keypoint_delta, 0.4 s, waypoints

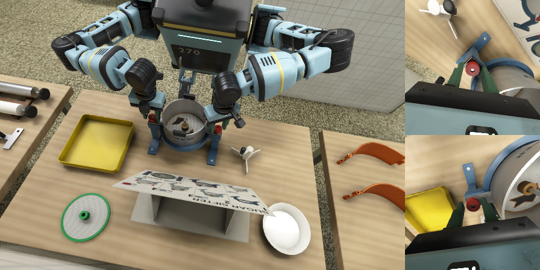R -151 648 467, 0 100 1, 98 0 -18, 39. L 96 648 426, -1 100 -1, -93 -1 -36, 39. Base. Camera 803, 5 85 52, 100 -6 0

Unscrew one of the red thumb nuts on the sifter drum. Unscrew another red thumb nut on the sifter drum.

R500500500532500542469501458 L500501501504500552494499446 B500500500
